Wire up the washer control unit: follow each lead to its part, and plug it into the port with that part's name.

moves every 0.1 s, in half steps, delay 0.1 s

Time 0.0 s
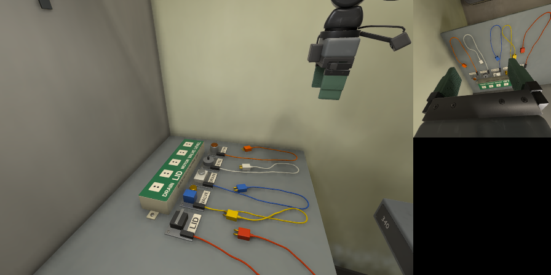C529 R570534362501600500468500405094e642489318

hold
B505500501
B517500503
B533500505
B546500508
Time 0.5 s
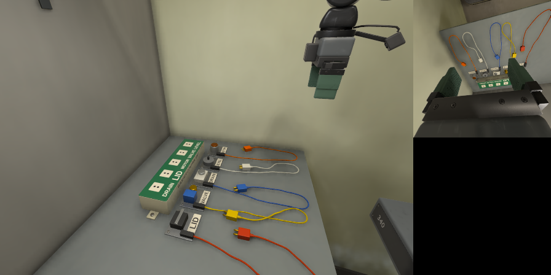C529 R566534363501600500468500405094e640489319

B554500509
B554501510
B547501508
B535500505
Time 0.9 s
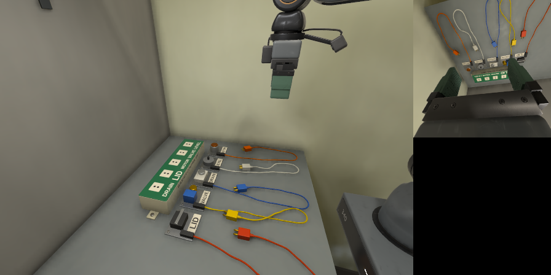C529 R543534367501600500471500404094e619489325

B519500501
hold
hold
hold
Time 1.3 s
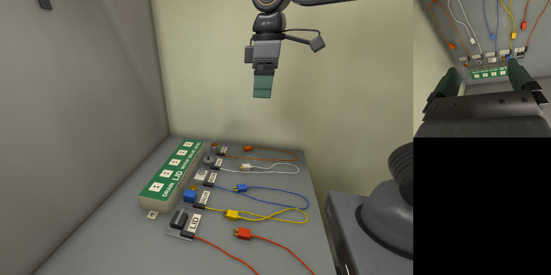C529 R537534369501600500471500404094e610489328

hold
hold
R500502500500500500468
R499510503498502501500
R499520507496508504500
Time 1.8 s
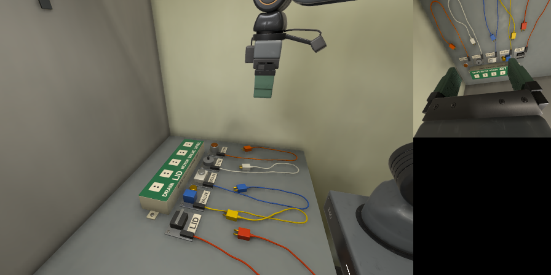C529 R536534369501600500471500404093e610489328

R499530512488522513500
R498536514483534520500
R500536513476544523500
R501532511471552523500
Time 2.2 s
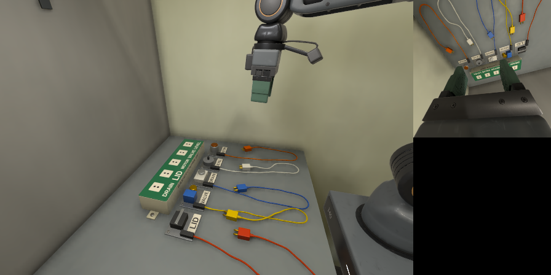C529 R536541371490599491455487412062e611489328

R501530511468554521500
R499528512468554516500
R499528512465554515500
R498526510465552515500
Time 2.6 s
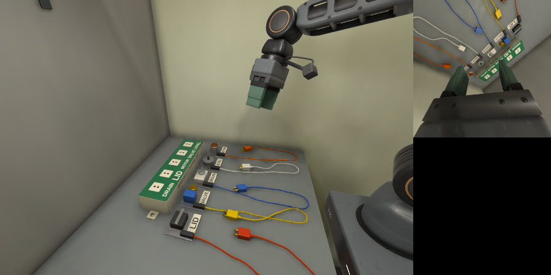C529 R536548374469592476428461442062e612489327

R500526509466552513500
R500528509465552511500
R500528509462552510500
R498528510462552510500
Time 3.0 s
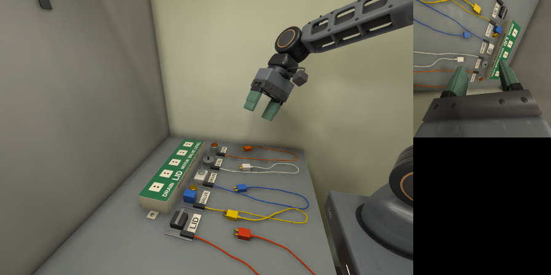C529 R536554375450581469418444486062e612489328

R498528510462552510500
R500528509462552508500
R500528509461552506500
R498528510461552506500
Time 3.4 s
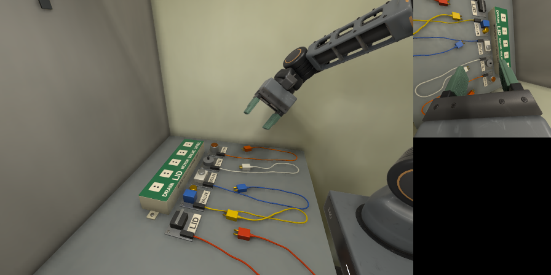C529 R536559377435570470424442528062e612489328

R498526510461550506500
R498528510461550506500
R498528510458550505500
R499528507458550505500
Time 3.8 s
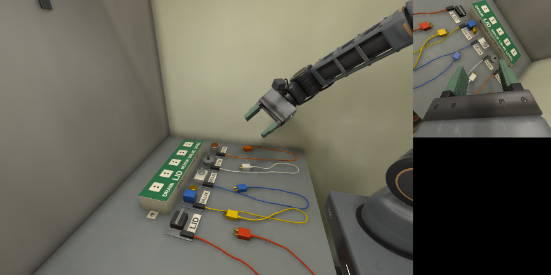C529 R535565379422559478445454570062e611489329

R500528509460548505500
R498530510460548505500
R496534511461548506500
R498538510463544507500
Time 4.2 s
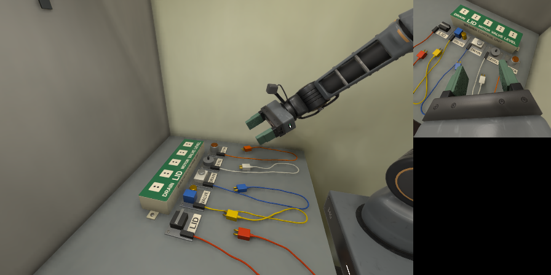C529 R535572381414551493482482597062e610489332

R498544514472534507500
R496548515482524505500
R496534511492512502500
R500518504
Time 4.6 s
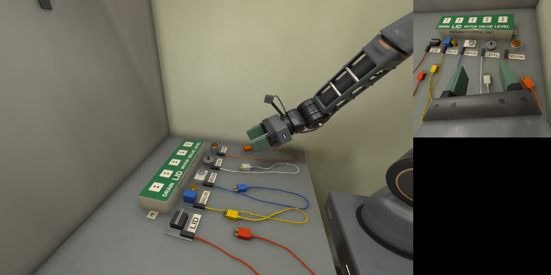C529 R534580384412547504504499600062e607490337

R501506502
hold
hold
hold
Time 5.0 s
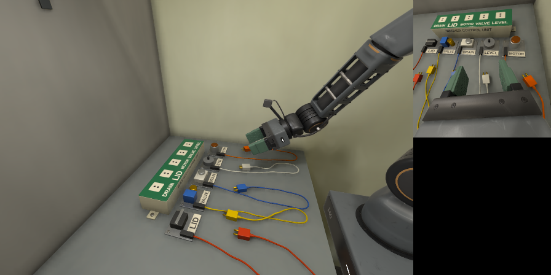C529 R534582384412547505506500600062e605491339

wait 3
R500508500500500500471
R500518500
R500538500500498500500
R501556497499496498500
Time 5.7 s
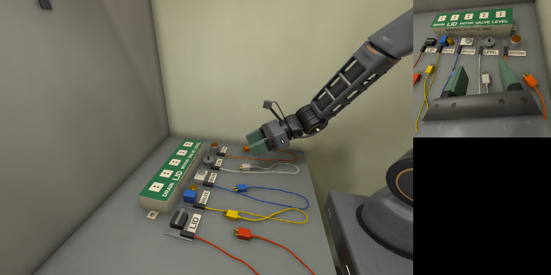C529 R534585384412547505505500600062e603492343

R502558499499496498500
R502548499
R502530499
R501516497
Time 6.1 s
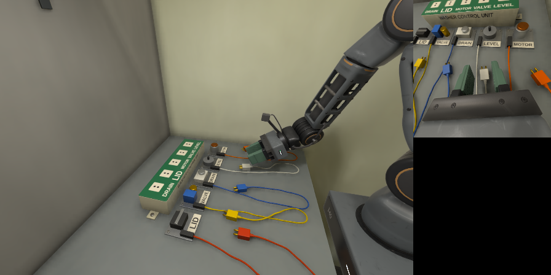C529 R535596384412547503503500600033e597496353

hold
R500502500
hold
hold
hold
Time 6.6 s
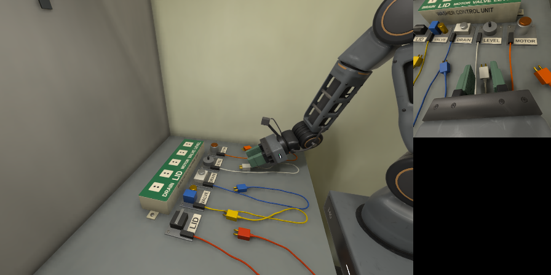C529 R535597384412547503503500600033e597496353

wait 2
R496504500500500500494
R491510500
R489516501498500501500
R491520500
R496518500
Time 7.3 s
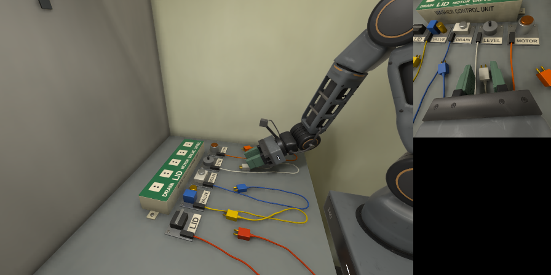C529 R533600384412547502503501600028e594498356

R497512499
R500506500
hold
hold
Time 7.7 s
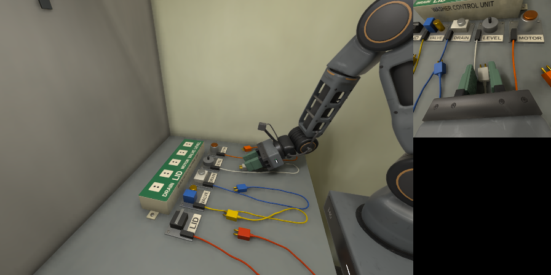C529 R532602384412547502503501600027e593499358

hold
R500500500500500500473
hold
hold
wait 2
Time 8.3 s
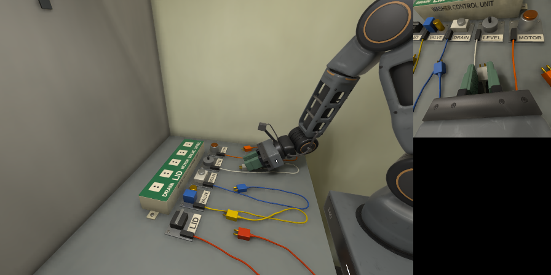C529 R532602384412547502503501600020e593499358

hold
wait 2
R500490500
R500476500500498500500
R496450502499490498500
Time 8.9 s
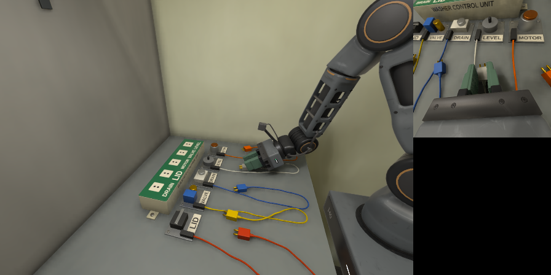C529 R532601384412547502503501600020e594498356

R488428504500480496500
R472432503505464493500
R456448502511450490500
R446464505515444486500
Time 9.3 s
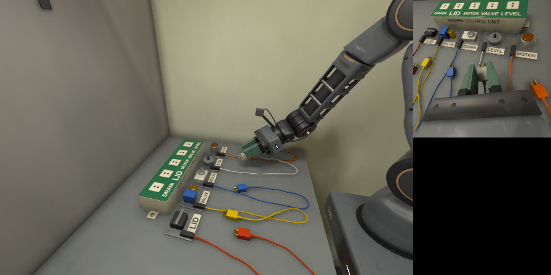C529 R530589384414550490488500599020e599494349

R447472506519442484500
R451478514523446479500
R454478523529450474500
R459478530533456472500
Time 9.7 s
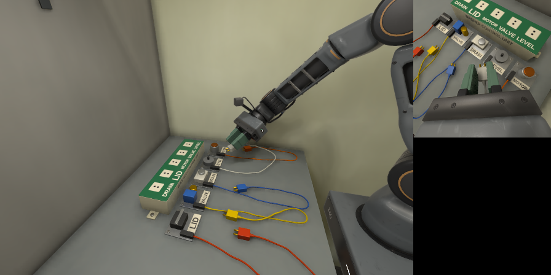C529 R517582387434566463444490583020e591498353

R463480534536462469500
R466484539541468466500
R466484539543472465500
R464488536545476464500
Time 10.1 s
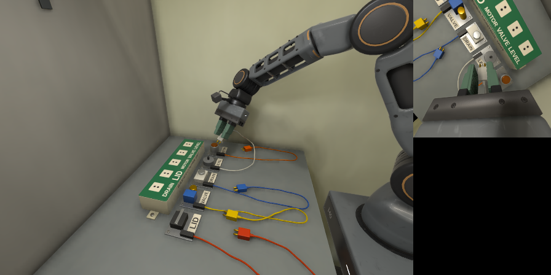C529 R510578394458585468424487563020e585500355

R462492531546478463500
R454496521549480464500
R447502511550482466500
R446508500551484468500
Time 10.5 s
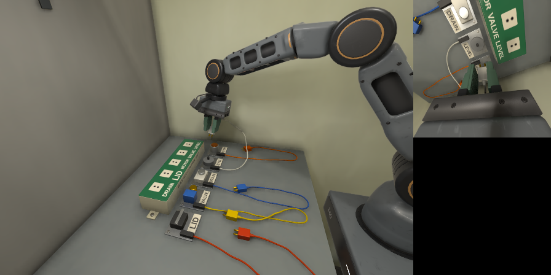C529 R502576400487599495411491545020e575506354

R445512494552484469500
R440514488551486472500
R434516484546488475500
R439516486529494483500
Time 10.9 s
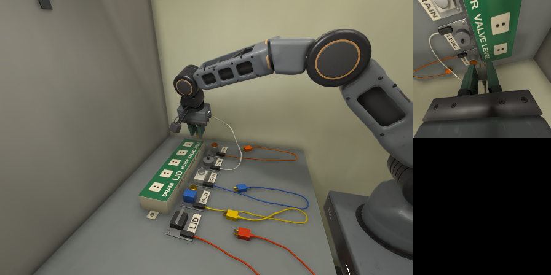C529 R488579399510593535405498531020e558517348

R454512489514498493500
R473506496
R487502497
R496502500
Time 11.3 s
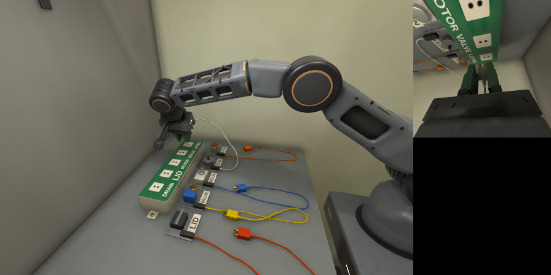C529 R479581397514588545404500529020e551525347

hold
R500500500
hold
hold
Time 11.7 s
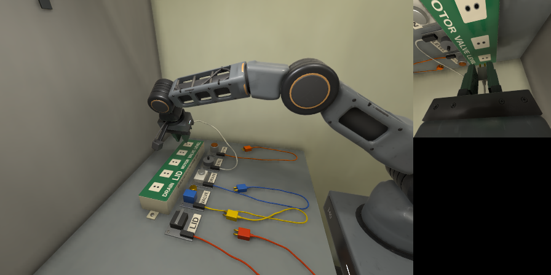C529 R479581397514588545404500529020e551525347

hold
hold
hold
R500502504
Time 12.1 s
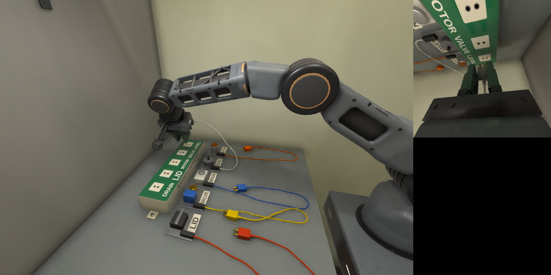C529 R479581397514588545404500529020e551525347

R502504508
R503512519
R504518530499500498500
R505518531
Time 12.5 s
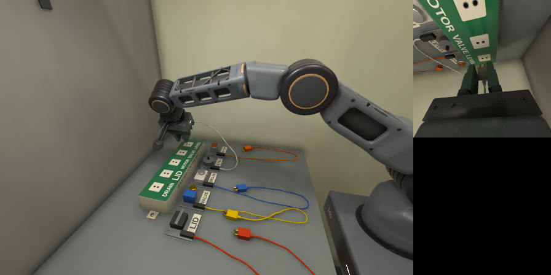C529 R479582399514588545404500529020e551526348

R504514525
R503508514
R502506508
hold
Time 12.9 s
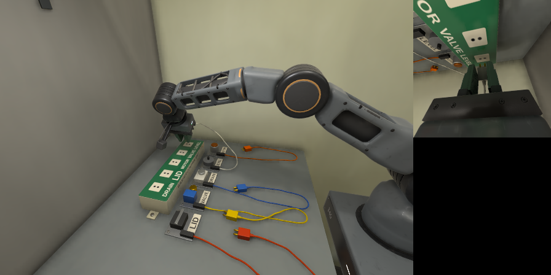C529 R480585404514588544404501529020e550529351

hold
hold
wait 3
R499502503
R499506503
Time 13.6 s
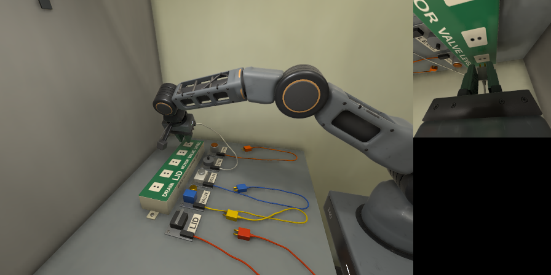C529 R480586404514588544404501529020e550529351

R499510503
R500510500
R500510500
R500510500
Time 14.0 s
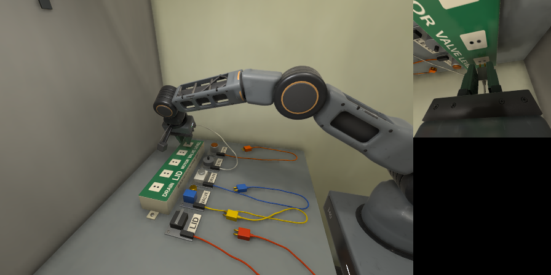C529 R480588405515588544404501529020e550529351

R500508500
R500508500
R500510500500502500500
R500514500
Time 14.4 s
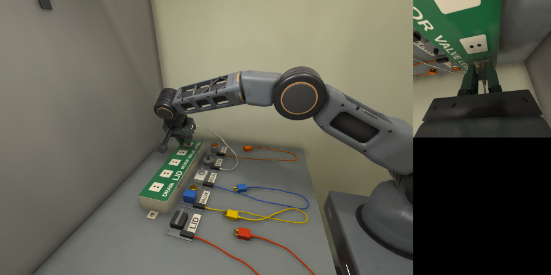C529 R480590405515588544404501529020e550530351

R503516501498500501500
R503518501
R503520501496500500500
R503524501
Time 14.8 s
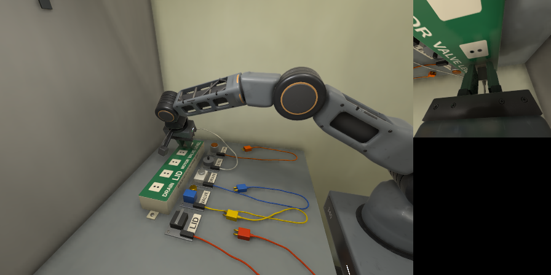C529 R480591405514589544404500529020e550530352

R503528501
R503532501495500498500
R503534501
hold
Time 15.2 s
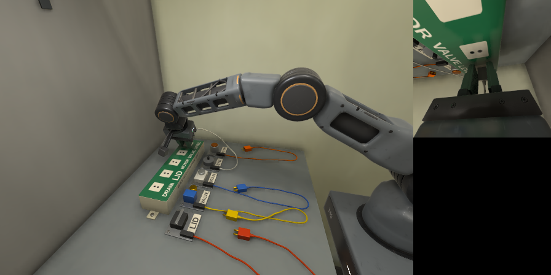C529 R480592405514588545404501529020e549531351

hold
R503524501493502499500
R501514502496502500500
R500506500
R498500501498500501500
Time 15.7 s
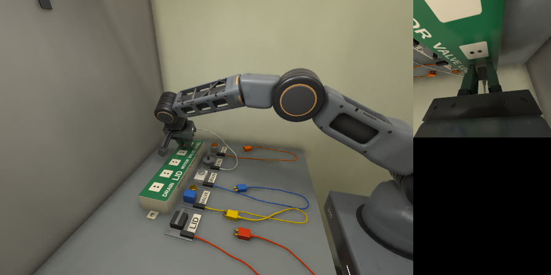C529 R480592405515588545404501529020e549531351

R498498501
hold
hold
R500500500501500502513
hold
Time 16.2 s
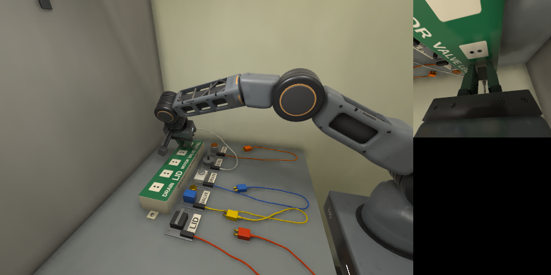C529 R480591405515588544404501529020e550530351

R500502500500500500500
hold
hold
hold
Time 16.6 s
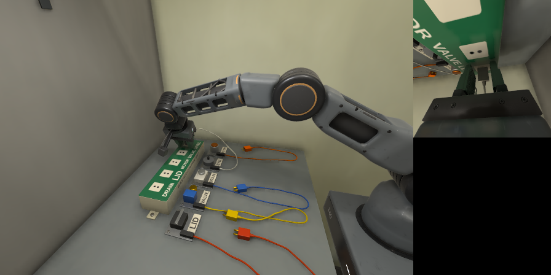C529 R480592405514588544404501529033e549530351

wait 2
R499490498500500500508
R499474494
R504442480498502505500
R512418470495504512500
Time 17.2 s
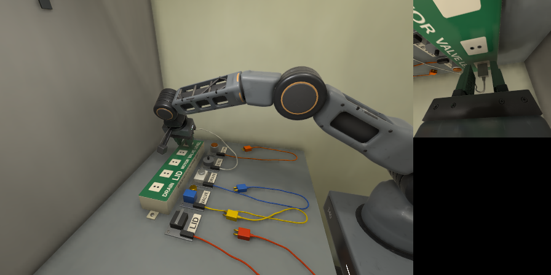C529 R480588404514589544404501529038e550530351

R524424459486510525500
R534450452479516538500
R537476450474522547500
R534488447472528550500
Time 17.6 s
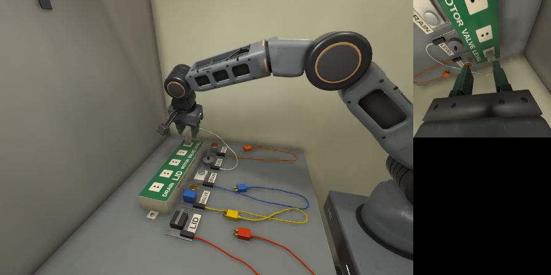C529 R485574395498594533409484538041e561513347

R531498446471532548500
R529502447472536546500
R528504448472538546500
R528504445472540546500
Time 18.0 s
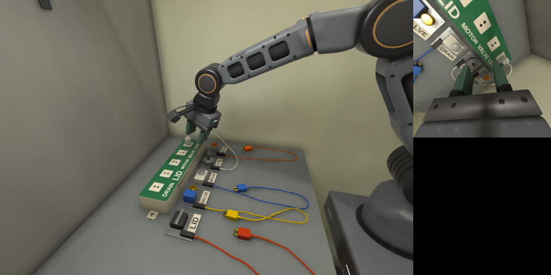C529 R492574382466593517436464568041e581498340

R528506445474542542500
R527508446473542540500
R528510444475544539500
R528510441475546539500
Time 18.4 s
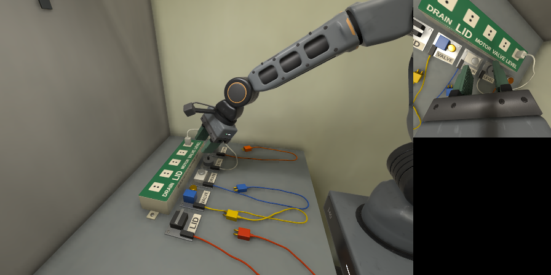C529 R498576370444581515473465590041e594492334

R528512436475546539500
R529514434474546538500
R531516428476548537500
R533518423479548538500
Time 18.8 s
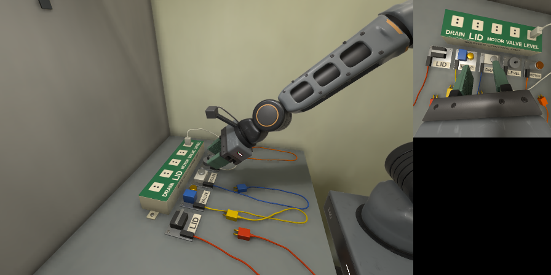C529 R504578358430568522509478597041e601490330

R536524419484548535500
R536530415487548531500
R529542420491542527500
R522552433497532521500
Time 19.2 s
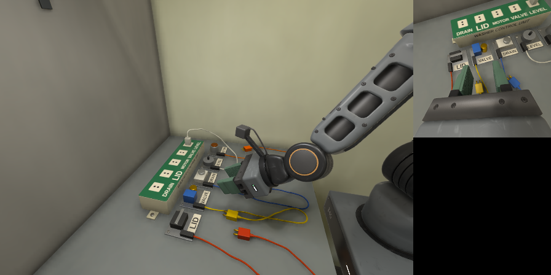C529 R513585338427552543549497587041e599491324

R515560459502520513500
R508558485503510505500
R504542498
R501522502
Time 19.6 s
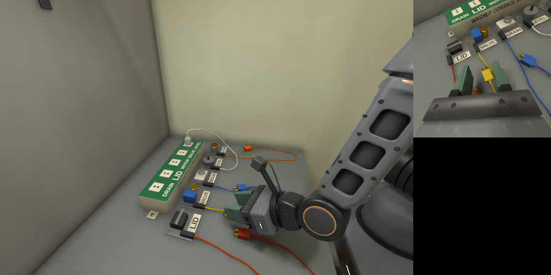C529 R515596333428547551558499581041e586494318

R501508502
hold
hold
hold
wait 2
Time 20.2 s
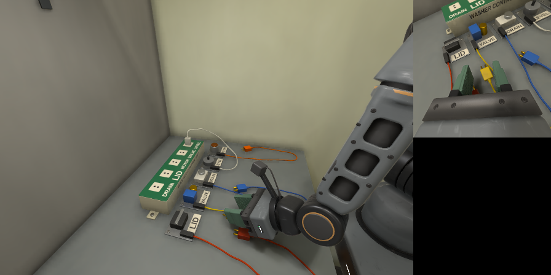C529 R515597333428547551558499582041e583496317

hold
R496504504
R493510508499502498500
R493516508
R494518505500502500500
R497516504
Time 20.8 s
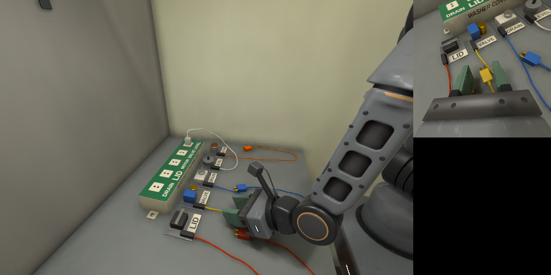C529 R514600334429548552559499581041e579498317

R498510501
R500506500
hold
hold
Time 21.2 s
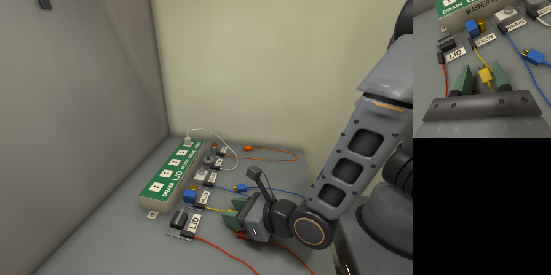C529 R513602335429548552559499581041e578499316

hold
R500500500500500500460
hold
hold
hold
